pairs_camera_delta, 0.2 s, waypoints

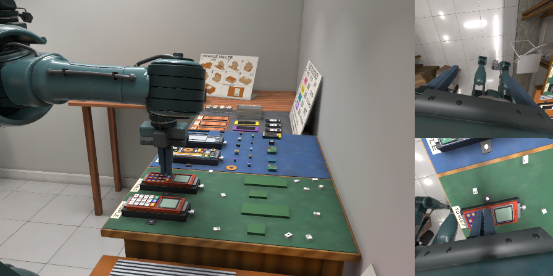R -104 80 906, 1 94 35, 99 5 -14, 3. L -562 -211 1041, 0 94 34, 88 16 -44, 110. Base. Camera 428, 0 -94 -34

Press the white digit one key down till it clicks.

R: position x=+1 y=+1 z=+0 rotation rx=-0.1 ry=+0.1 rz=+0.5 grip=+3 | L: position x=+2 y=+0 z=+1 rotation rx=-0.1 ry=+0.0 rz=+0.1 | base forward=+0 left=+0 turn_left=+0.0
